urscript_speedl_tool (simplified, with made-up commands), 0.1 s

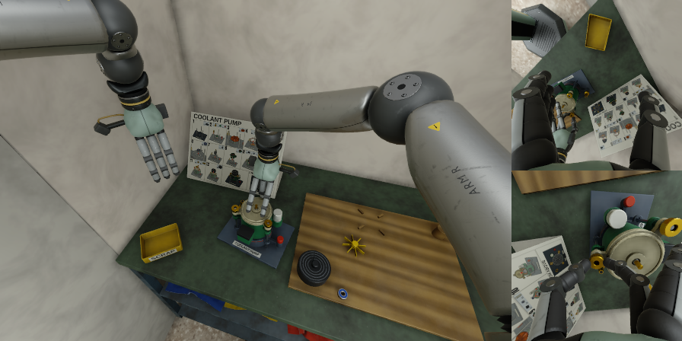R 35 587 489, -1 100 -1, -35 -1 -94, 18, tips 0 -18 145, 23 103 129, 0 17 147, -23 102 129. L -255 393 444, 0 100 -1, -51 0 86, 126, tips 0 76 145, 23 -74 147, 0 -74 147, -23 -74 147. Base. Head -1 45. Camera 1618, 0 71 70, 100 0 0

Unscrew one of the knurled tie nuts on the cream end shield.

right: speedl(in_tool([0.000, 0.000, 0.000, 0.04, 0.03, -2.05]), a=5)
right: rq_move(227)
right: set_thumb([0.000, 0.000, 0.000])
right: set_index([0.000, 0.000, 0.000])
right: set_middle([0.000, 0.000, 0.000])
right: set_ring([0.000, 0.000, 0.000])
left: speedl(in_tool([0.000, 0.000, 0.000, 0.00, 0.00, 0.00]), a=5)
left: rq_move(0)
left: set_thumb([0.000, 0.000, 0.000])
left: set_index([0.000, 0.000, 0.000])
left: set_middle([0.000, 0.000, 0.000])
left: set_ring([0.000, 0.000, 0.000])
set_base([0.000, 0.000, 0.00])
set_head([0.00, 0.00])
